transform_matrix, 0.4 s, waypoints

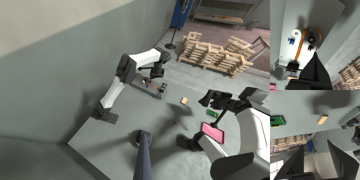R 298 -323 946, 72 25 -65, -21 97 14, 75. L 453 51 892, 8 -11 -99, 100 1 8, 0. Camera -91 22 1455, 56 18 -81, 30 -95 0
right matrix: -0.665 -0.212 0.716 0.298 -0.038 0.967 0.251 -0.323 -0.746 0.140 -0.652 0.946; gripper: 0.075
left matrix: 0.000 0.997 0.079 0.453 0.994 0.009 -0.110 0.051 -0.111 0.079 -0.991 0.892; gripper: 0.000

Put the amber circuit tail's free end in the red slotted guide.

left matrix: 0.137 0.989 0.057 0.438 0.987 -0.132 -0.090 0.039 -0.081 0.068 -0.994 0.892
